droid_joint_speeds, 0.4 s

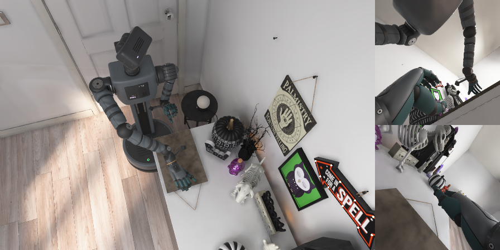R joints 83 -13 -135 59 -165 50 -64, 594 117 812, 52 2 -86, 81 30 50, 0, tips 65 96 80, 23 81 105, 5 84 111, -13 79 106, -31 68 91. L joints -42 16 -30 73 24 106 -25, 163 166 801, 100 9 0, 0 0 -100, 49, tips 15 -15 124, 21 -80 125, 4 -79 125, -12 -80 122, -27 -82 109. Torso joints 694. Camera 984 -20 2317, -44 16 -89, 30 96 2

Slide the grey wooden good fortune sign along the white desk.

[0.02, 0.00, 0.01, 0.01, 0.01, 0.00, -0.01, 1.00, 0.000, 0.000, 0.000, 0.000, 0.000, 0.000, 0.000, 0.000, 0.000, 0.000, 0.000, 0.000, 0.000, 0.000, 0.000, -0.02, 0.02, 0.00, 0.05, 0.00, -0.02, -0.02, 0.48, 0.000, 0.000, 0.000, 0.000, 0.000, 0.000, 0.000, 0.000, 0.000, 0.000, 0.000, 0.000, 0.000, 0.000, 0.000, -0.085]
